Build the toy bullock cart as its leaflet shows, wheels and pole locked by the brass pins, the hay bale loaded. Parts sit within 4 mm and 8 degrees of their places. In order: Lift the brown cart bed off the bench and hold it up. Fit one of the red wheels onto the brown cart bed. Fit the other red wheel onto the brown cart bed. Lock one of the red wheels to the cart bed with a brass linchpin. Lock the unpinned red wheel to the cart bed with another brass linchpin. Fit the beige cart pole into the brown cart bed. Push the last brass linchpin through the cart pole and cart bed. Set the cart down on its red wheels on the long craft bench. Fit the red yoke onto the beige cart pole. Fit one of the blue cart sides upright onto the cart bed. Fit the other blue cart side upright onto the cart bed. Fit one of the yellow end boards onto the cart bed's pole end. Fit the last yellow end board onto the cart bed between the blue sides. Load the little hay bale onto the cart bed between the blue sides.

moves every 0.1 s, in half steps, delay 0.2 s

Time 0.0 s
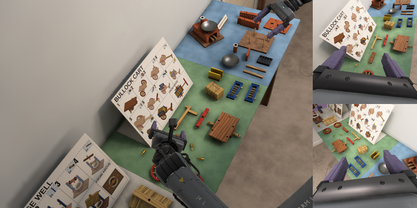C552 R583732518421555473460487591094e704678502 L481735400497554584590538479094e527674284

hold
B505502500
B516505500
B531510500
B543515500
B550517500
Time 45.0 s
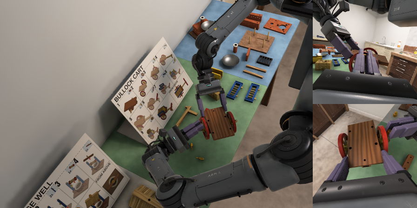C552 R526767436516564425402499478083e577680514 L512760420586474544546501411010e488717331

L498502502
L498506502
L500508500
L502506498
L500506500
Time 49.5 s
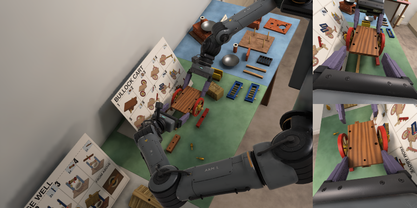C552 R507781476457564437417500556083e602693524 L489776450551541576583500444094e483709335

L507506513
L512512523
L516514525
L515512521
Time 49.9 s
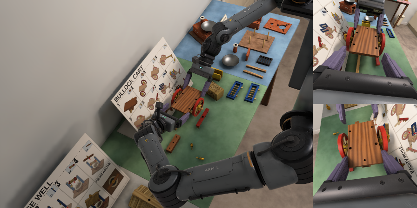C552 R507781476457564437417500556083e602693524 L489777451551541576583500444094e484709336

L513510517
L509508515
L505504510
hold
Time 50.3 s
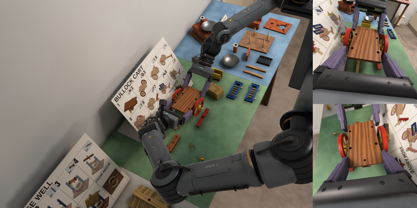C552 R507781476457564437417500556083e602693524 L493780456551541576583500444094e485711340

hold
L498500498500500500460
L500500500500500500460
L500500500500500500460
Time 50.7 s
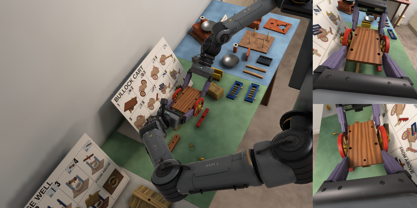C552 R507781476457564437417500556083e602693524 L493780457551541576583500444094e485712341

hold
L500500500500500500460
L500500500500500500490
R500500500500500500510 L500500500500500500490
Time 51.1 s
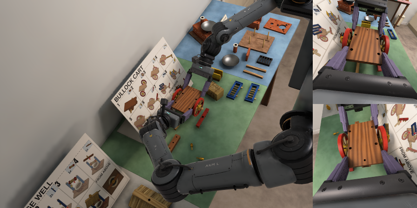C552 R507781476457564437417500556083e602693524 L493780457551541576583500444084e485712341

R500500500500500500509 L500500500500500500490
hold
hold
hold
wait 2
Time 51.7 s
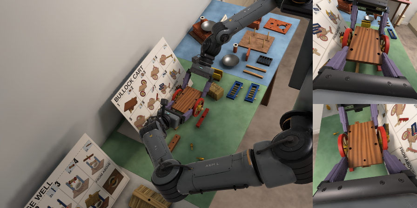C552 R507781476457564437417500556092e602693524 L493780457551541575583500444084e485712341

hold
R505490510
R513480519 L496496498
R517476517500494500500 L489488487498500500500
R518480505500486500460 L478480472496500502500
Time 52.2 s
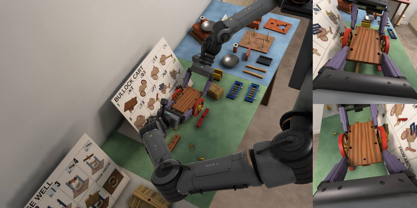C552 R507779478457564437417500556092e603693524 L493780457551541575583500444084e485712341

R508494474500478500460 L461468451494500504500
R500510444500472500460 L450456436494500506500
R491522425500472500500 L445450428492500505500
R487528421500476500500 L445450428492500505500
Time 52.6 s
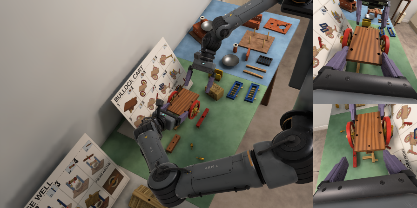C552 R510777476465564432411500545092e603690525 L487775449550545574583499444084e483707336

R486534419500480500460 L447450428492502505500
R486534419500482500460 L447450428492502505500
R483534421500482500500 L445450428492500505500
R483534423500482498500 L445450428492498505500
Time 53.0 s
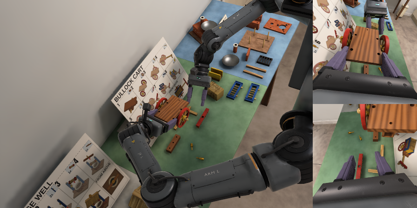C552 R508783458478564427404500528052e589693519 L475764433548553570583500444084e480695324

R483534423500482500500 L445450428492500505500
R483532423500482500500 L445450430492500505500
R485530431502484500500 L448454434492500505500
R486524441502486500500 L454458441492500505500
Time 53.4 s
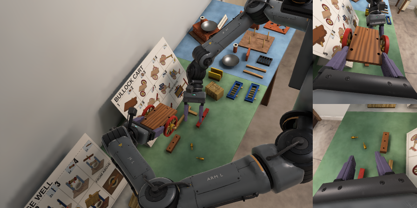C552 R504791440489564424401500514052e576699510 L463753417545560566583500444084e480685315

R491518453500486500500 L463466453494500506500
R496514466500488500500 L472476466496500504500
R497508482 L485488481
R498502494
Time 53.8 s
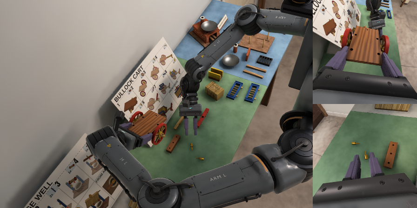C552 R501795428498564424400500503026e565702499 L454745405542566563583500444084e481676311

R500500502 L500498502500500500500
L500498502
hold
hold
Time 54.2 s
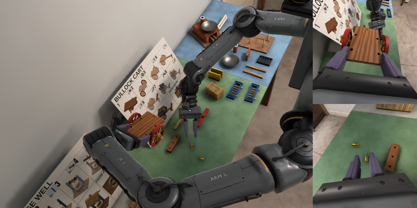C552 R501796427499565424400500502026e563703497 L452744404542566562583500445084e481674311

R500514494500498500500
R501536484500494500500
R502544478
R499540480
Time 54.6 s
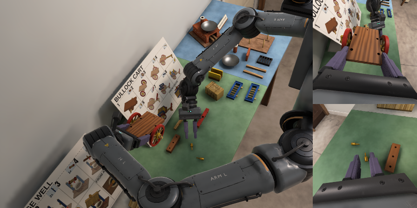C552 R501798426499565424400500501026e563704496 L452744404542566562583500445084e481674311

R499530488
R501520492
R500510496
hold
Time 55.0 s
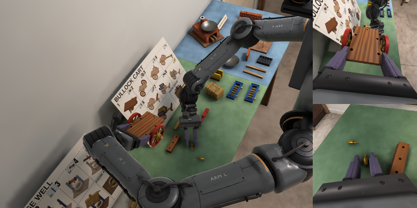C552 R501806422501564424400500499026e560709489 L452744403542566562583500445084e481674311

R500504498500500500474
hold
hold
hold
hold
